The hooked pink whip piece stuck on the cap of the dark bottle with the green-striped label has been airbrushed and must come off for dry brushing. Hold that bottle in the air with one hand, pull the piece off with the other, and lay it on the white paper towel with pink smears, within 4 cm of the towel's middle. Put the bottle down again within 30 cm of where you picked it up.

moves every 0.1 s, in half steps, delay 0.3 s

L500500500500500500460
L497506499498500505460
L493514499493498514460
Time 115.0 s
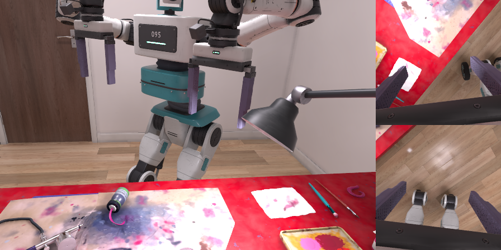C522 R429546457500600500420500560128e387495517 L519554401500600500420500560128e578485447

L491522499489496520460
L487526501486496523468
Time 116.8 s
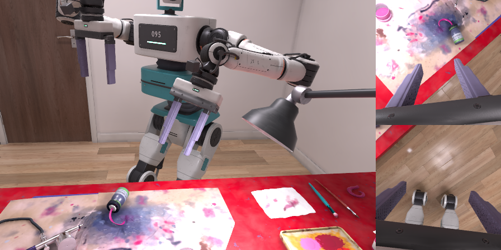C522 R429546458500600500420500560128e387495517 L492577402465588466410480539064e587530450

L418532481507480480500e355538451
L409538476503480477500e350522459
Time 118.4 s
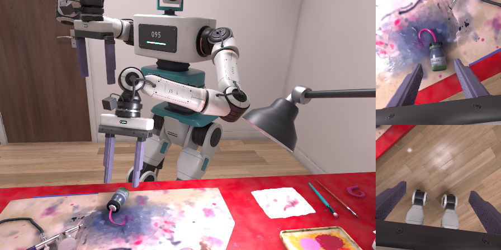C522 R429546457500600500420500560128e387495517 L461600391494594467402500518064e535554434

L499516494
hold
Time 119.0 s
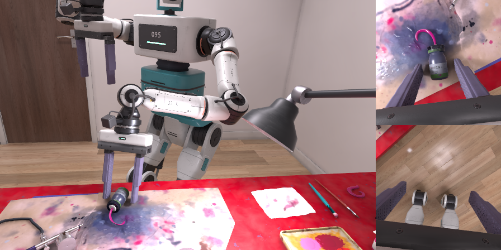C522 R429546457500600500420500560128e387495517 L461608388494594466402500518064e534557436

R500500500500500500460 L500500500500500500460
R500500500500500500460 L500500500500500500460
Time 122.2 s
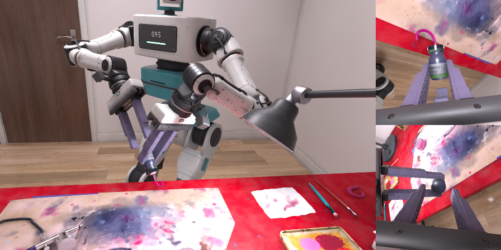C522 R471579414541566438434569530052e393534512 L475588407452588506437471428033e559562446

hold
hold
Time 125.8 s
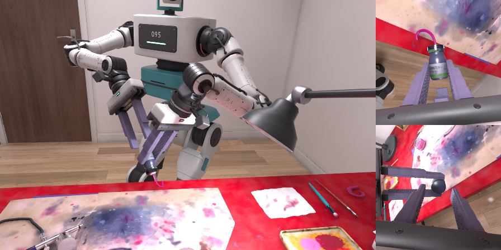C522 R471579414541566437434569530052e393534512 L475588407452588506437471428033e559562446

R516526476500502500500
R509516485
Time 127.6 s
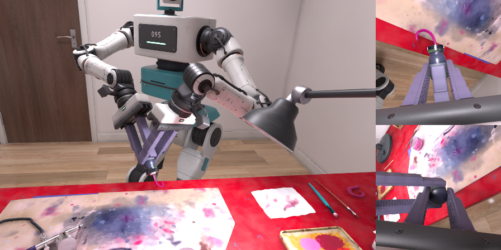C522 R476588406540567438433568531033e403537507 L475588407452588506437471428033e559562446

hold
hold
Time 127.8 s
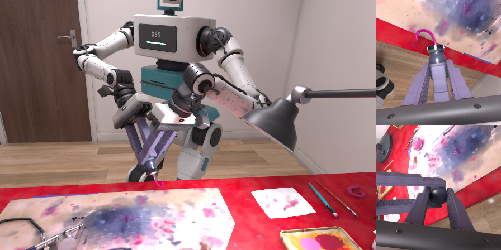C522 R476588406540567438433568531032e403537507 L475588407452588506437471428033e559562446

hold
hold
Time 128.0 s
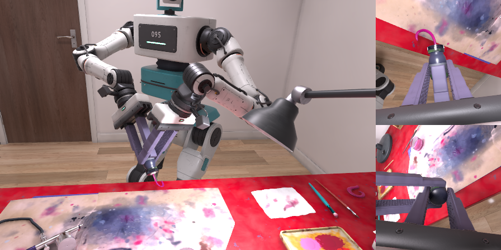C522 R476588406540567438433568531032e403537507 L475588407452588506437471428033e559562446

hold
L502494499
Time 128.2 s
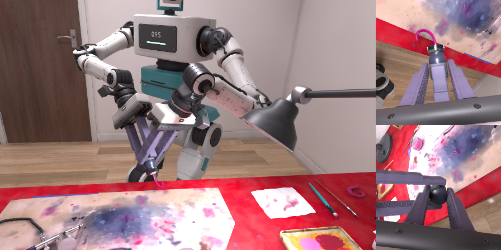C522 R476588406540567438433568531032e403537507 L475588407452588506437471428050e559562446

L508486499
L519470498
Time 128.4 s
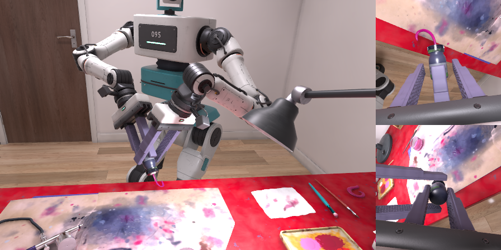C522 R476588406540567438433568531032e403537507 L475588407452588506437471428056e559562446

L529452496497500499500
R500498500500502496500 L539442494492502497500e539454485
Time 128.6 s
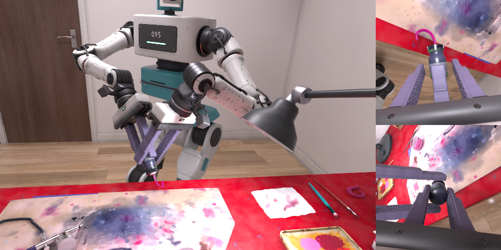C522 R476588406540567438433568531032e403537507 L475587407452588506437471428056e559562446

R501498502502506488500 L544438492485504495500e549444488
R501498502504514474500 L550438490480504493500e547444493
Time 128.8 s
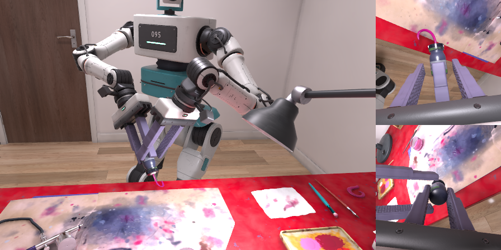C522 R476588406540567438433568531032e403537507 L477585406452588506437471428056e560561445

R501496502508522457500 L552440489479506492500e551438498
R502496504510524448500 L549456488482506493500e545448503
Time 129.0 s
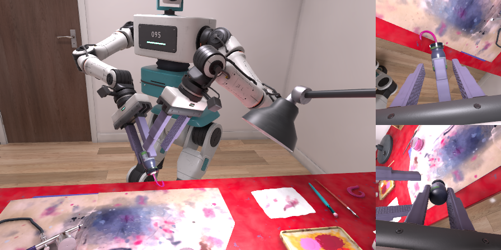C522 R476587406541566437436570532032e403537507 L483577406454589503436469430056e564556444

R502494504513524443500 L542478486486504493500e534470509
R501494502514524442500 L528500488491502495500
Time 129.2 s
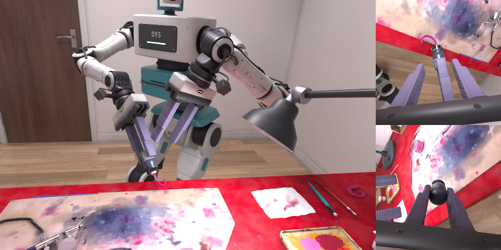C522 R476587406544563436447576538032e402540508 L488570404456590496434465434056e569550443

R503494501516522441500 L508512492
R503494503520520439500 L498512496
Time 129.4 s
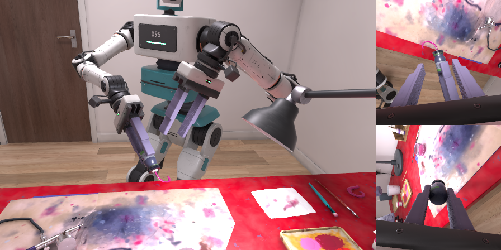C522 R477587406551556434467583545032e400545512 L494565403459591491432462437056e574544444

R501494502520516439500 L497506499500500500500
R501492502520514439500
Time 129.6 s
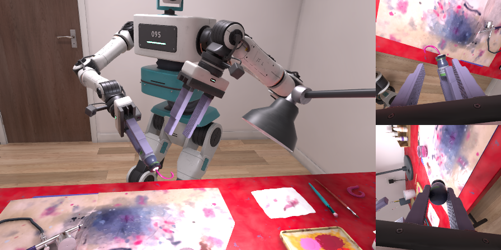C522 R477586407557548433491585553032e399551515 L496566402460591489431462439056e577542445

R500492504523512440500
R500494504525508442500
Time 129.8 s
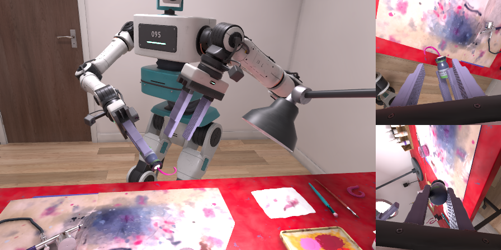C522 R477585407562539432515579559032e400556518 L496567402460591489431462439056e577543445

R502494504526506439500
R502492506527502441500
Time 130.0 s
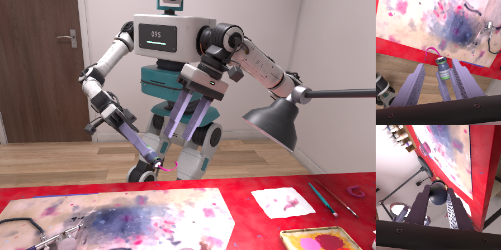C522 R477584407566530431535568564032e401561521 L495567402460591488431462439056e577543445

R501492506526500443500
R500494504522500454500
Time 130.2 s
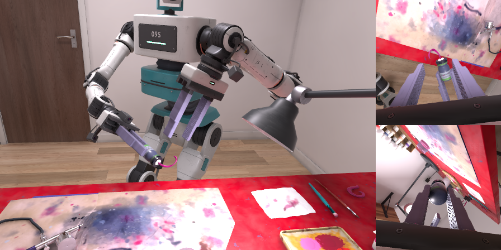C522 R477584408570521432551551569032e404566524 L495567402460591488431462439056e577543445

R499496503515498468500
R501496502507498482500
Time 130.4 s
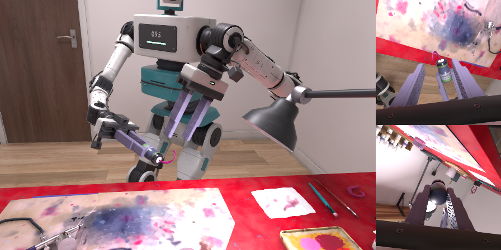C522 R477583408573514433559536572032e409570526 L495567402460591488431462439056e577543445

hold
hold
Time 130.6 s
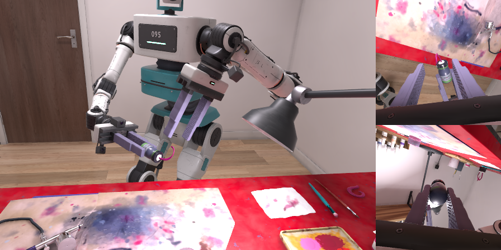C522 R477582409575505435564515575032e412573527 L495567402460591488431462439056e577543445

hold
L496512500498500501468
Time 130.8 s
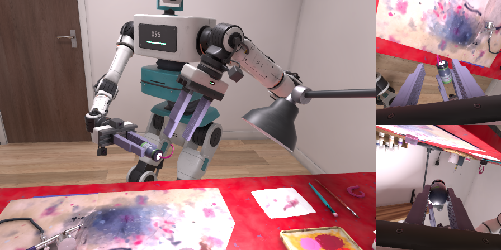C522 R477582409576502435564510576032e414573527 L495567402460591488431462439056e577543445

L490522498
L485532495
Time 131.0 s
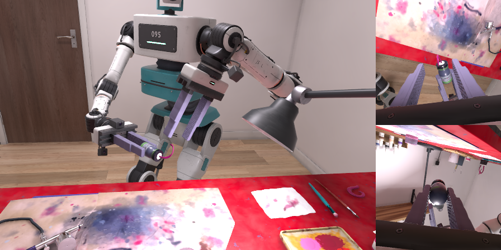C522 R477582409576502435565510576032e414573527 L495567402460591488431462439056e577543445

L482540494498498501500
L483538496
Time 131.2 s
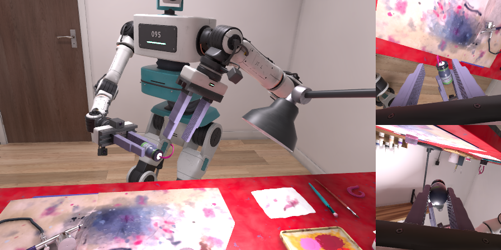C522 R477582409576502435565510576032e414573527 L495569402460591488431461439056e577544445

L486530497
L490520496
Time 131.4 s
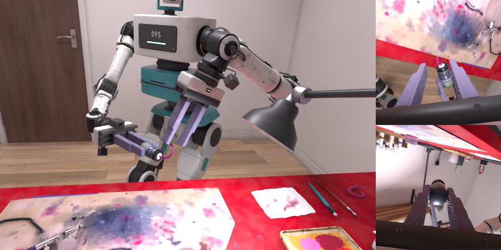C522 R477582409576502435565510576032e414573527 L493573401460591488431461439035e576545446

L495512498
hold
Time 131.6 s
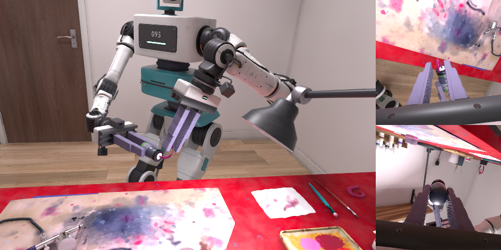C522 R477582409576502435564510576032e414573527 L491577401459590487431460439024e576547446

hold
L500500500
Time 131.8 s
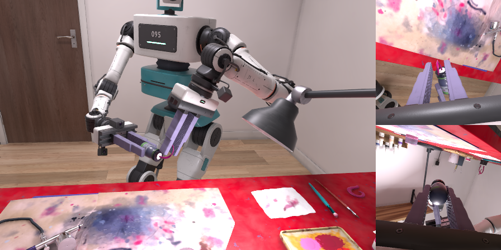C522 R477582409576502435564510576032e414573527 L490579400459590487431460439024e575548446

hold
L500500500500500500476
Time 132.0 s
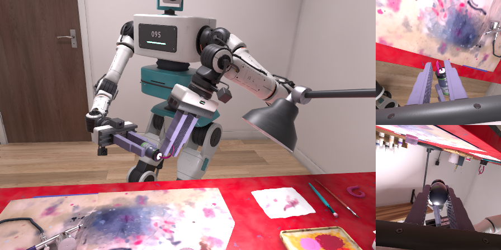C522 R477582409576502435564510576032e414573527 L490579400459590487431460439024e575549447

hold
hold
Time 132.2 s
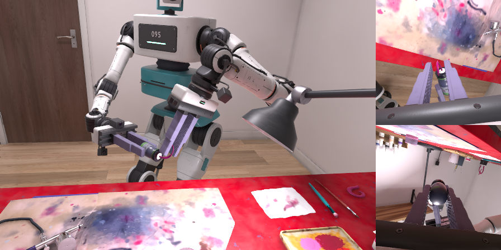C522 R477582409576502435564510576032e414573527 L490579400459590487431460439024e575549447

hold
hold
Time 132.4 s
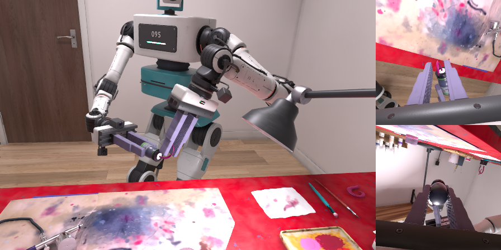C522 R477582409576502435564510576032e414573527 L490579400459590487431460439024e575549447

hold
hold
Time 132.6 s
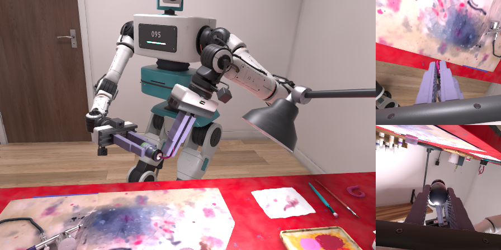C522 R477582409576502435565510576032e414573527 L490579400459590487431460439003e575549447

L501500497
L505500496
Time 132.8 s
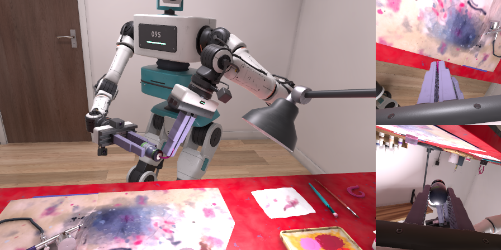C522 R477582409576502435564510576032e414573527 L490579400459590487431460439003e575549447

L509500492
L512500488
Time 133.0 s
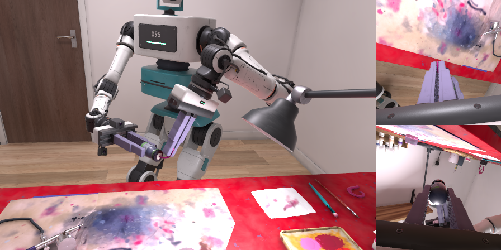C522 R477582409576502435564510576032e414573527 L490579400459590487431460439003e575549447

L516500487
L518502486
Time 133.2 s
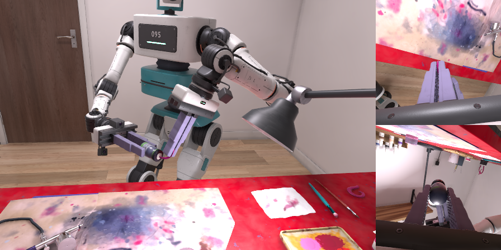C522 R477582409576502435564510576032e414573527 L491579400459590487431460439003e575549447

L518500486
L512500488
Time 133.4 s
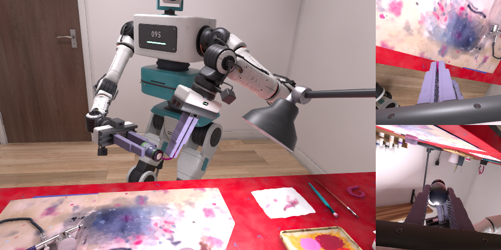C522 R477582409576502435564510576032e414573527 L492579398459590487431460439003e576548447

L506500493
hold
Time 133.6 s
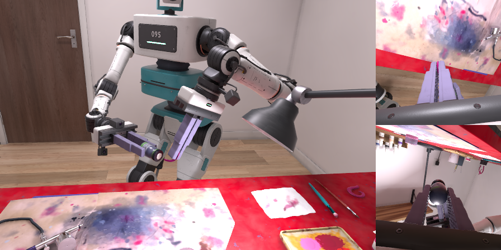C522 R477582409576502435564510576032e414573527 L494579397459590487431460439003e577548447

hold
hold
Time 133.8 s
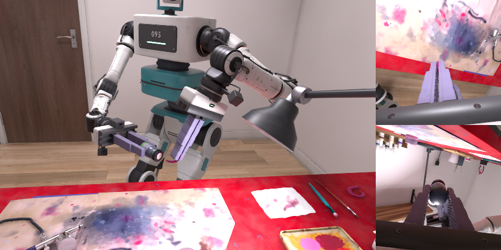C522 R477582409576502435564510576032e414573527 L495579396459590487431460439003e577547447

L514504503498506494500
L529508507493516490500
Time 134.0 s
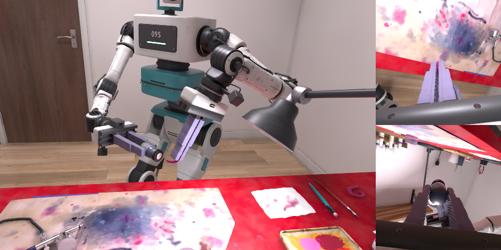C522 R477582409576502435564510576032e414573527 L496579395459590487431460439003e577547447

L539510516487530479500
L547512524484542468500
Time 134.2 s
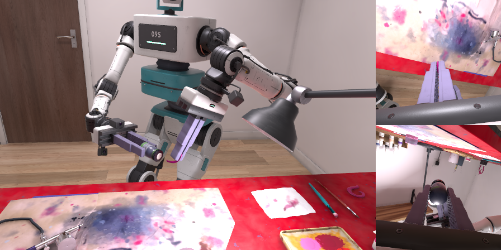C522 R477582409576502435564510576032e414573527 L496579395460591487431461439003e577547447

L548514527484550461500
L546514526487554460500
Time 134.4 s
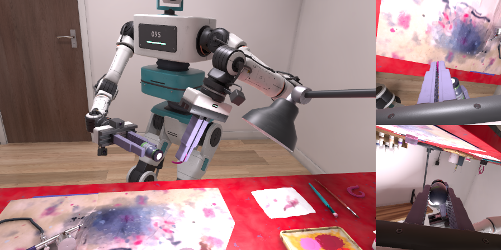C522 R477582409576502435564510576032e414573527 L500580396464592487424462447003e579546448

L545514524491556458500
L547514519494556459500
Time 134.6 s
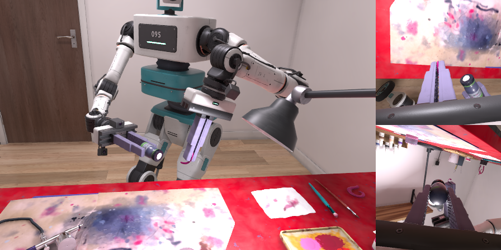C522 R477582409576502435564510576032e414573527 L505582399474596486412471464003e581542448

L551514513496556460500
L556514509500556459500e499484492
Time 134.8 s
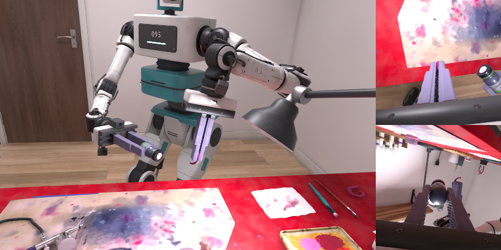C522 R477582409576502435565510576032e414573527 L510583402486598485402484485003e582539448

L564516503506554458500e501478493
L573516497509554459500
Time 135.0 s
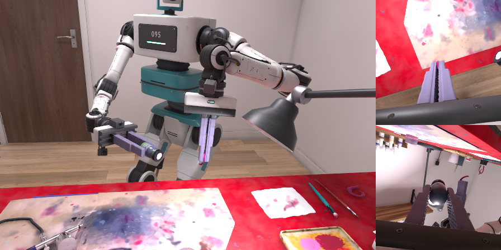C522 R477582409576502435564510576032e414573527 L516585404499599485400500507003e582538447

L583518491513554460500
L594522486515554459500
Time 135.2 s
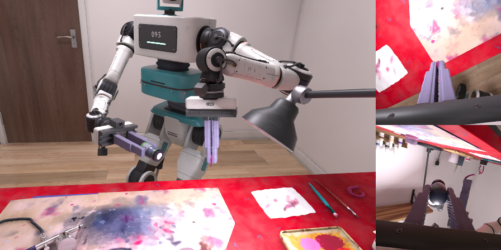C522 R477582409576502435564510576032e414573527 L522587405511598484405515528003e582536446

L610528477520552459500
L622534470520548461500
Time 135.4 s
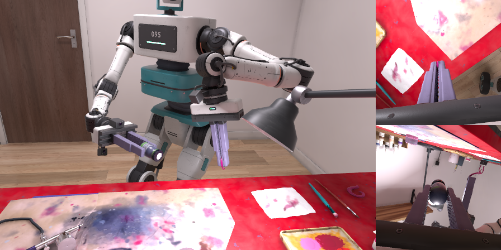C522 R477582409576502435564510576032e414573527 L531588404523596485417527548003e582533446

L616540466516536471500
L603546467510522483500
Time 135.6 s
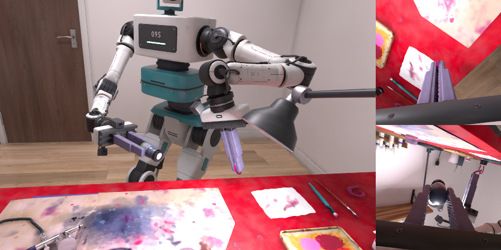C522 R477582409576502435564510576032e414573527 L542591402535593485433536565003e584531447

L576544474
L549540482
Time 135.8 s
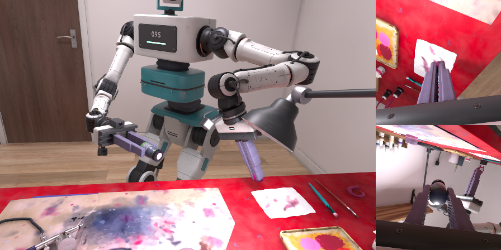C522 R477582409576502435564510576032e414573527 L556595399545588486450538578003e587527448

L525530492
L509520496500502500500
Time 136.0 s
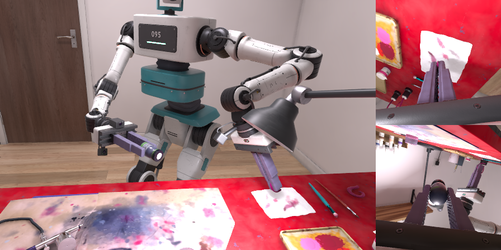C522 R477582409576502435564510576032e414573527 L566601396549586486457537582003e589523450

hold
L500502500500500500500
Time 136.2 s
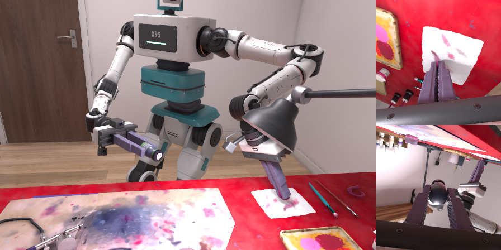C522 R477582409576502435564510576032e414573527 L571605394549586486457538582003e590522451

hold
hold
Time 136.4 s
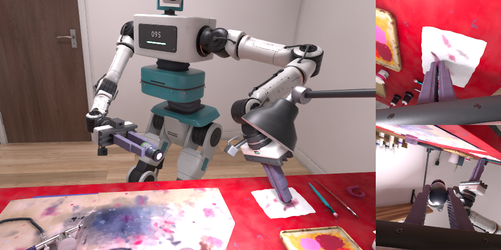C522 R477582409576502435564510576032e414573527 L571606394549586486458538583003e590522451

L498500501500500500521
hold
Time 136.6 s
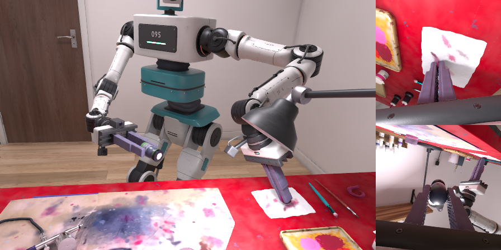C522 R477582409576502435564510576032e414573527 L571606394549586485458538583003e590522451

hold
hold
